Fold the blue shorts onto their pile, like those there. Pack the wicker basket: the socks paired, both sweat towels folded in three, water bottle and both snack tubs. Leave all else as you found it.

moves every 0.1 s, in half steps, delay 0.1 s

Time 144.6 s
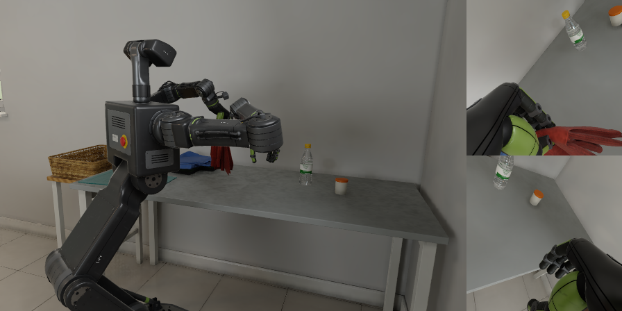C512 R519572567498600505590500543047t515516624i521578626m504578625r488578622l473580609e510534480 L480557634500600500436500423002t512470623i521454624m504453626r488453621l472412610e407515673

B452558512
B452559512
B453558512
B453558512
B454557512
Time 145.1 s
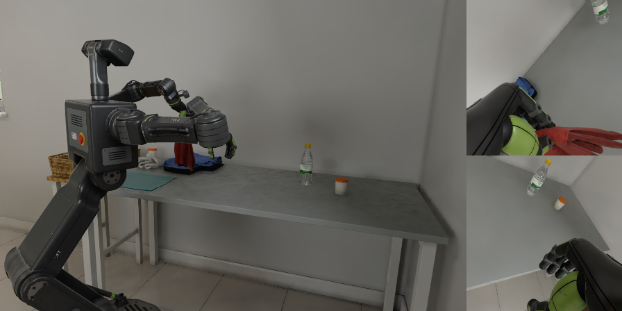C512 R483572578498600505588500547047t515516624i521578626m504578625r488578622l473580609e481534490 L441557644500600500439500420002t512470623i521454624m504453626r488453621l472412610e371515678

B455555511
B456553511
B456553511
B458551510
B461548510
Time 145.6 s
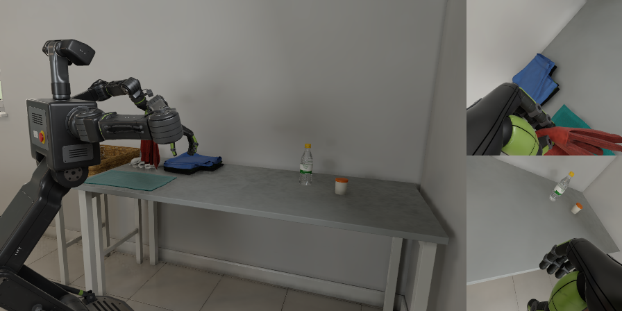C512 R444572588497600505586500551047t515516624i521578626m504578625r488578622l473580609e446534500 L400557652500600500443500418002t512470623i521454624m504452626r488453621l472412610e329515683

B463546510
B464544509
Lt508462482 B466542508
R497498499 B468540508
B471536508
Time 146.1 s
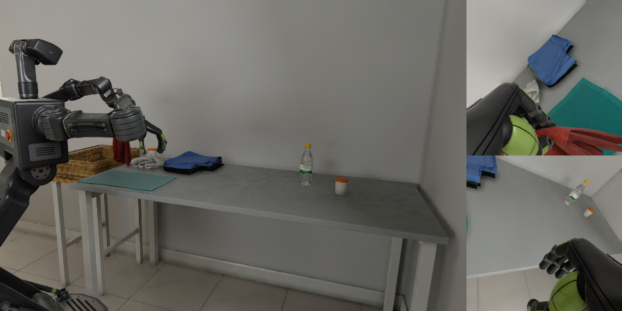C512 R412572595497600505584500554047t515516624i521578626m504578625r488578622l473580609e417534507 L366557657500600500446500416002t512470623i521454624m504452626r488453621l472412610e293515686

B473533507
B476530506
B478527505
B481524505
B483520504
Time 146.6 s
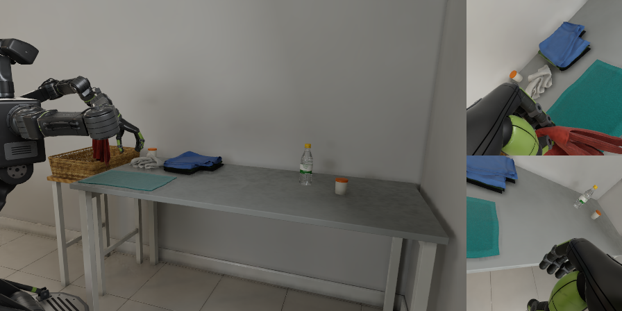C512 R389572599497600505583500556047t515516624i521578626m504578625r488578622l473580609e396534511 L341557660500600500448500415002t512470623i521454624m504452626r488453622l472412610e268515688

B486517504
B489513503
B492510502
B495506501
B498503500
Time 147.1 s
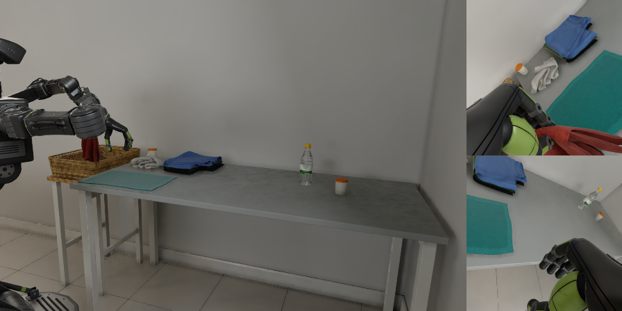C512 R377572601497600505582500557047t515516624i521578626m504578625r488578622l473580609e386534513 L328557661500600500449500414002t512470623i521454624m504452626r488453622l472412610e256515688

B502506501
B506516503
B510528506
B513540508
B516550509
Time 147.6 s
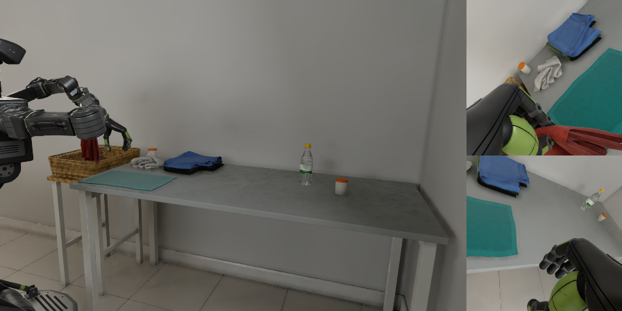C512 R373573609497600505582500558047t515516624i521578626m504578625r488578622l473580609e381534526 L323557669499600500450500413002t512470623i521454624m504452626r488453622l472412610e246515698

B518556510
B520560511
B520561512
B520560512
B518555511
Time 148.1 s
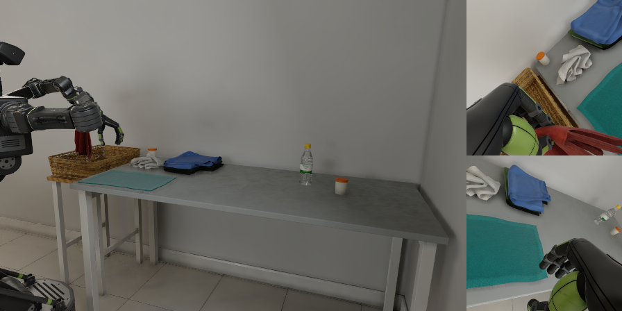C512 R353572642497600505579500561047t515516624i521578626m504578625r488578622l473580609e365534558 L302557700500600500454500411002t511470623i521454624m504452626r488453622l472412610e225515725

B516550509
B513541507
B510530506
B506518504
hold
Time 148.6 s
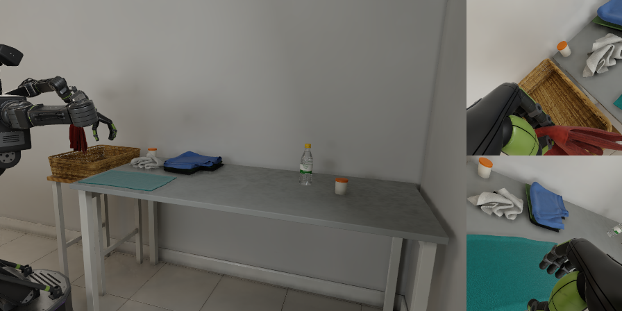C512 R338572666497600504577500563047t515516624i521578626m504578625r488578622l473580609e354534578 L284557722500600499456500410002t511470623i521454624m504452626r488453622l472412610e210515742

L506498492503500501500
hold
hold
hold
hold
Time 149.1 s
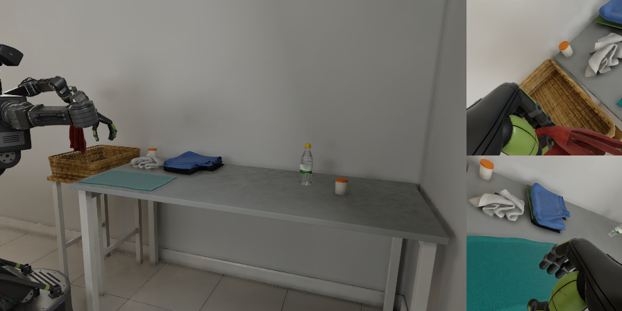C512 R339572665496600505577500563047t515516624i521578626m504578625r488578622l473580609e354534578 L286557721499600501456500410002t511470623i521454624m504452626r488453622l472412610e210515742

L494498502
hold
hold
L497498499
hold
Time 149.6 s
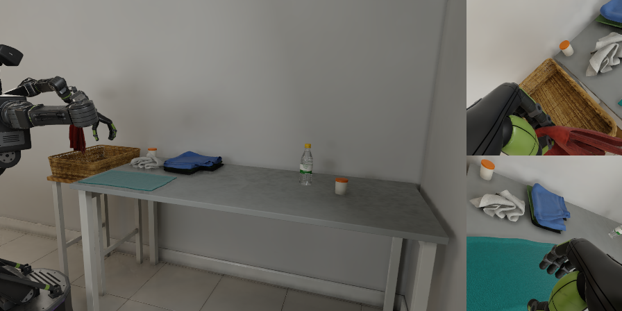C512 R339572665497600505577500563047t515516624i521578626m504578625r488578622l473580609e354534578 L285557721499600501456500410002t511470623i521454624m504452626r488453622l472412610e210515742

hold
hold
hold
hold
hold
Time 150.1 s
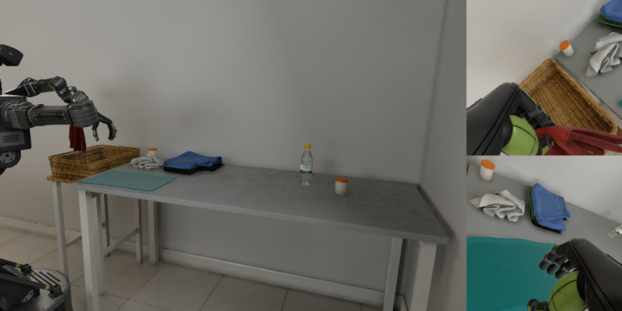C512 R339572666497600505577500563047t515516624i521578626m504578625r488578622l473580609e354534578 L285557722499600501456500410002t511470623i521454624m504452626r488453622l472412610e210515742

hold
hold
hold
hold
hold
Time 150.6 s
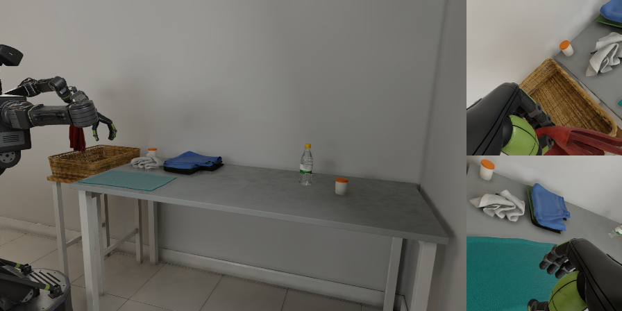C512 R339572665497600505577500563047t515516624i521578626m504578625r488578622l473580609e354534578 L285557722499600501456500410002t511470623i521454624m504452626r488453622l472412610e210515742

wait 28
L495500510
L494504521
L490510533
L489516544
L489522550500498500500
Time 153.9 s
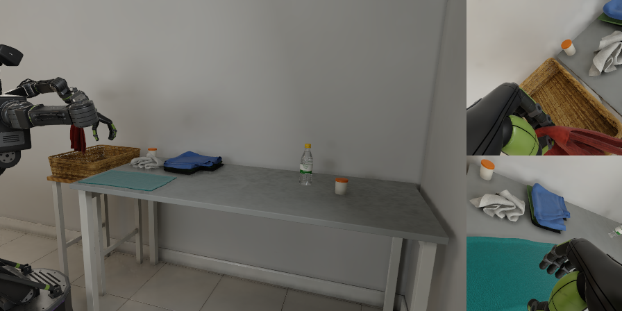C512 R339572665497600505577500563047t515516624i521578626m504578625r488578622l473580609e354534578 L284560728499600500456500410002t511470623i521454624m504452626r488453622l472412610e206518744

L489526550
L490530546499498498500
L494534540
L497536530
L499540522
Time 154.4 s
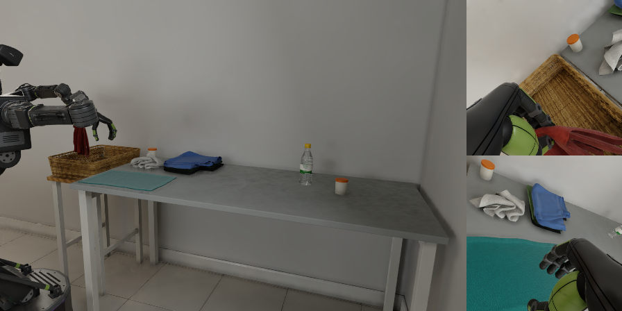C512 R339572666497600505577500564047t515516624i521578626m504578625r488578622l473580609e354534578 L283568740500600500457500410002t511470623i521454624m504452626r488453622l472412610e200525746

L501546515
L501552510e501524504
L501556508e503520501
L501558508
L501554510
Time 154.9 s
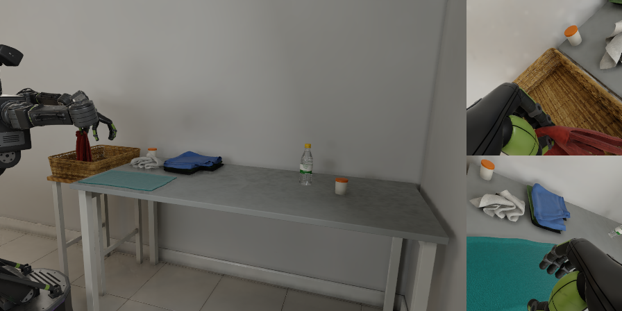C512 R339573665497600504577500563047t515516624i521578626m504578625r488578622l473580609e354535578 L284583743500600500457500410002t511470623i521454624m504452626r488453622l472412610e200531747

L503548514
L507548521
L509546528
L513542534
L514540535
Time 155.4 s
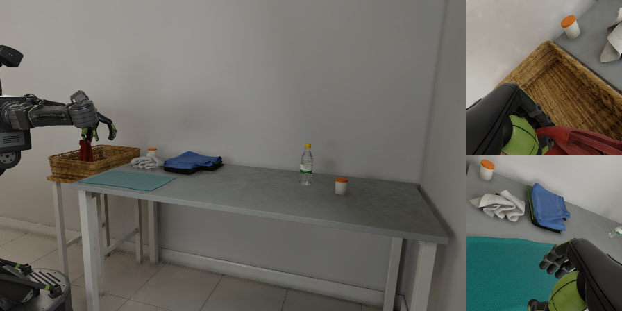C512 R339572666497600505577500563047t515516624i521578626m504578625r488578622l473580609e354535578 L286596749500600500457500410002t511470623i521454624m504452626r488453622l472412610e201539747

L514540535
L514540535e514516497
L514540535
L515538537
L512540536
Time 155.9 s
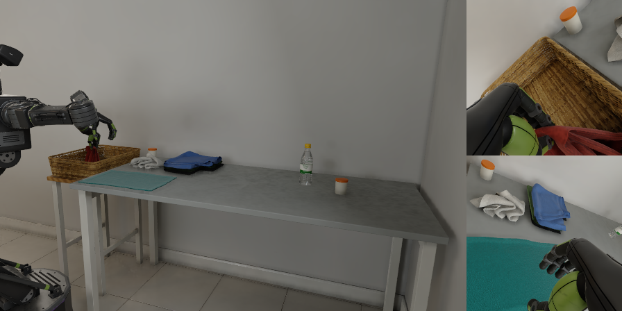C512 R339572666497600505577500564047t515516624i521578626m504578625r488578622l473580609e354534578 L291606758500600500457500410002t511470623i521454624m504452626r488453622l472412610e203543747

L512536536
L513536538
L515536537
L515538537
L514538535500500500500
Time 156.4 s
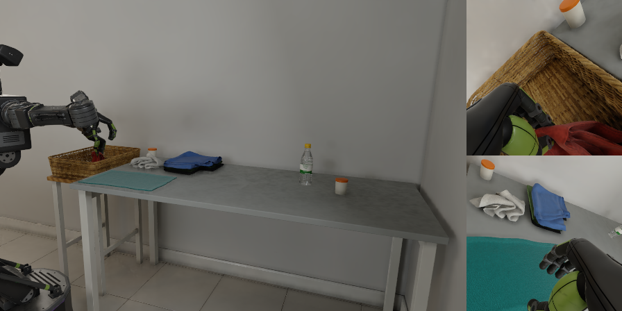C512 R339572665497600505577500563047t515516624i521578626m504578625r488578622l473580609e354534578 L295618769500600500457500410002t511470623i521454624m504452626r488453622l472412610e209550745

L515538537498498501500
L514538535494498502500e534516487
L512538536494500502500
L512538536494500502500
L511536532494500502500
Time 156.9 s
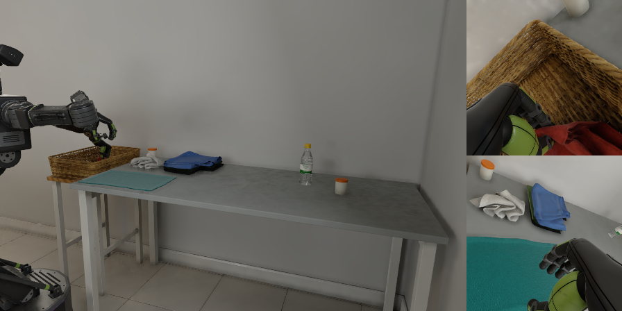C512 R339572665497600505577500563047t515516624i521578626m504578625r488578622l473580609e354534578 L299629779498600495458494410002t511470623i521454624m504452626r488453622l472412610e218556742

L511528528496500501500
L507522521498500501500
L504514513498500501500
L500506506
hold
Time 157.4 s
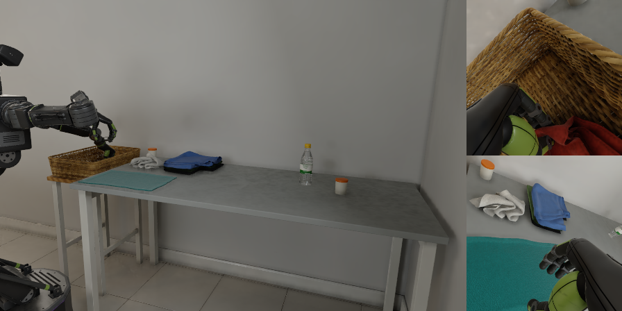C512 R339572665497600505577500563047t515516624i521578626m504578625r488578622l473580609e354534578 L302635784497600492457491410002t511470623i521454624m504452626r488453622l472412610e225560737

hold
hold
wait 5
L499496503t508465485i497517491m501510494r499497501
L499496504t505482495i499498500m500494499r498486502l500501500
L499494504t504507501i501475502m499480500r497472501l500504500
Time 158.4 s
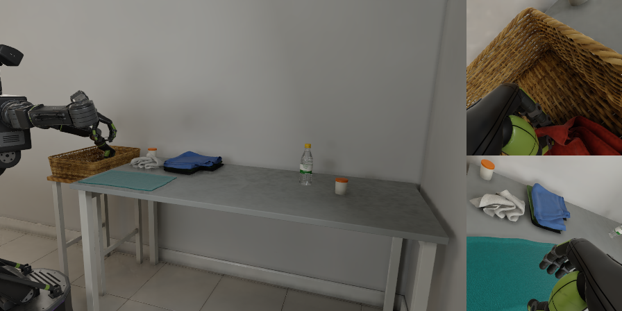C512 R339572665497600505577500563047t515516624i521578626m504578625r488578622l473580609e354534578 L302635785497600492458492410003t512469623i521453625m508449626r487449622l472413610e225560737

L499494503t503519501i501470502m497471499r499468501l500503499
L501494502t503524502i499471499m498475499r500484499l500500499
L501494502t500514501i499484499
L499494504t500504500i499494499m500495500r502497498
L497494505l501500499
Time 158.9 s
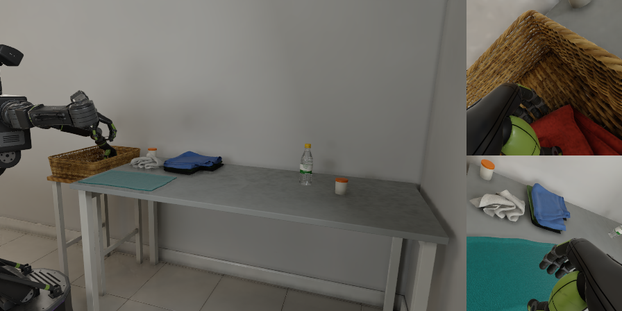C512 R339572665497600505577500564047t515516624i521578626m504578625r488578622l473580609e354534578 L303634786497600492458492410054t515488625i521419625m504419625r487422622l472416610e226560737

L499496504t500499500
L499496504
L499496503
L499494503
hold
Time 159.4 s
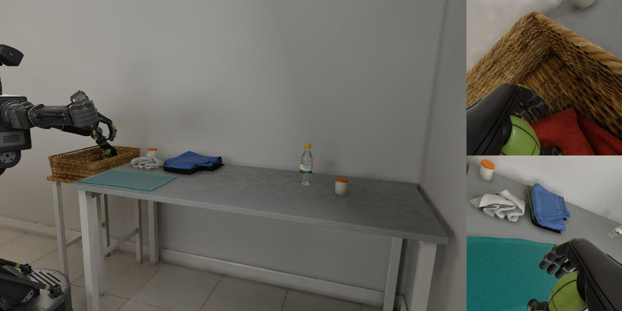C512 R339572665497600505577500563047t515516624i521578626m504578625r488578622l473580609e354534578 L303633787497600492458492410054t515487625i521419625m504419625r488419621l473416609e227560736

L498496501500500500500
hold
hold
L497484497r500503500l500503500
L497468497502502499500t500492499i500504500m500502500
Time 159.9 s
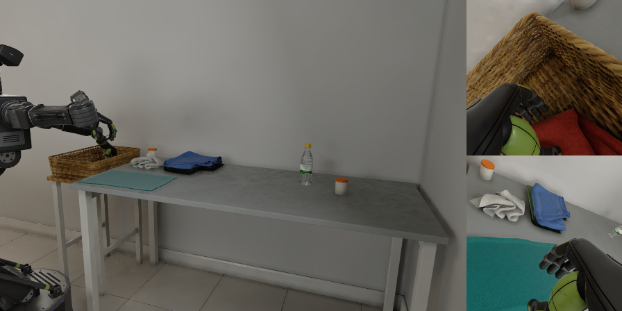C512 R339572665497600505577500563047t515516624i521578626m504578625r488578622l473580609e354534578 L303632787496600492457491410054t515487625i521419625m504419625r488419621l473417609e227560736

L494448496504504499500t500497500i500503500m500503500
L494434494504504499500t500490499i500506500m500503500
L494420489503506497500t500501500i500501500m499500500e472452524
L492418484503506497500m500501500
L489420480504508499500
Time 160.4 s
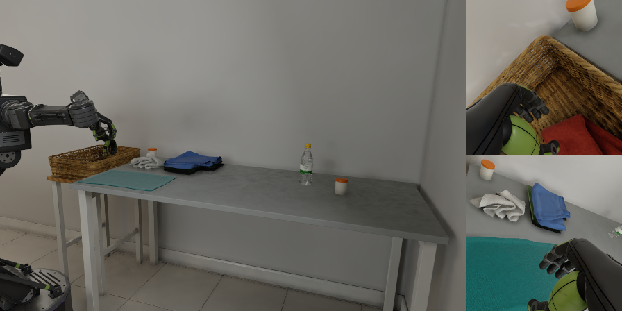C512 R339572665497600505577500564047t515516624i521578626m504578625r488578622l473580609e354534578 L303617786498600496454495411043t515481624i521424625m504421625r488422621l473419609e221552741

L491426478502510499500
L493432473502514499500
L495436466501516497500
L497438459499518498500
L501438451500518500500e482466504
